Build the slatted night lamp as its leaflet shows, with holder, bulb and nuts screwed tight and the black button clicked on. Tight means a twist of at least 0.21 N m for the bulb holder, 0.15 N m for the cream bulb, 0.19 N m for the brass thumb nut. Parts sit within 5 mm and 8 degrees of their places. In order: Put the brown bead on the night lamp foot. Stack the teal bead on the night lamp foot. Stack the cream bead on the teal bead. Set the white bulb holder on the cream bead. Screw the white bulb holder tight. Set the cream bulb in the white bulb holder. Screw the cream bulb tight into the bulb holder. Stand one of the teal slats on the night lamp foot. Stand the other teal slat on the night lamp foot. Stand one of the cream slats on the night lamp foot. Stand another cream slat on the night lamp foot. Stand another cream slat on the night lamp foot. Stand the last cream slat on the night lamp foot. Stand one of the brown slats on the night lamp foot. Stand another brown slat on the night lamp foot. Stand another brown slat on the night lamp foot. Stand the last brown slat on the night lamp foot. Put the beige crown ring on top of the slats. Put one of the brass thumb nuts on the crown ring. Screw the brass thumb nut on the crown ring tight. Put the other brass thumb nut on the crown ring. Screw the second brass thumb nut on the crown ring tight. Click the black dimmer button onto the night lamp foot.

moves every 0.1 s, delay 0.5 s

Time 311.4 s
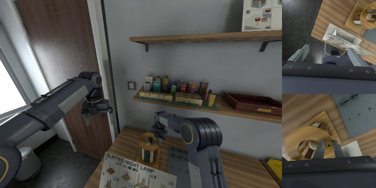C524 R531653377500600500569500428024e544557309 L446584349500600500600500505110e428544275

R498499499500518500515
R497499499500519500506
R497499499500519501500
R500499499500519500500
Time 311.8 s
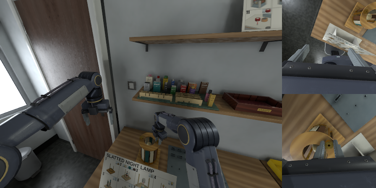C524 R531653377501600500546500411024e542557309 L446584349500600500600500505110e428544275

R502500499500519500500
R501500499500519500500
R500499499501514500500
R500499499501488500500
